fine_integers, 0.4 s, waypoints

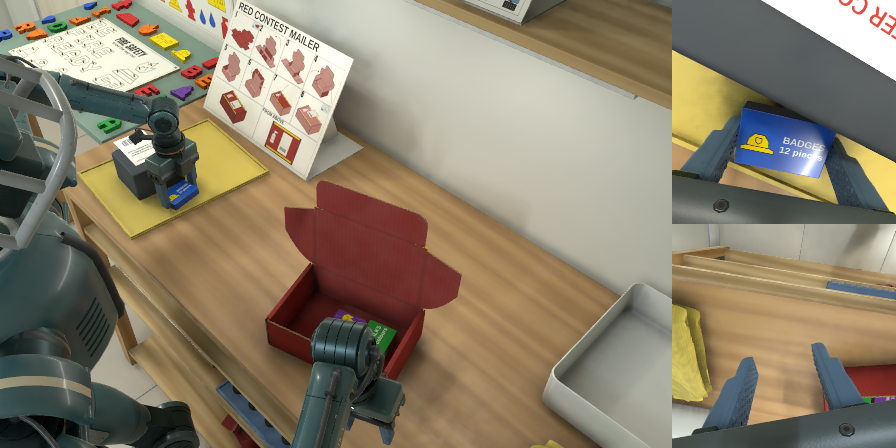R 454 -246 163, 18 0 -98, -71 70 -13, 50. L 290 509 20, -1 0 -100, 82 58 -1, 73. Base. Camera 260 -673 997, 24 69 -69, 95 -32 0
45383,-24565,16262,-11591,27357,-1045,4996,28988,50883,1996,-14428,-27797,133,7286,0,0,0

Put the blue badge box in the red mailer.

45382,-24568,16265,-11591,27357,-1045,4996,29233,49457,10411,-14436,-27808,109,6404,-3,-11,1
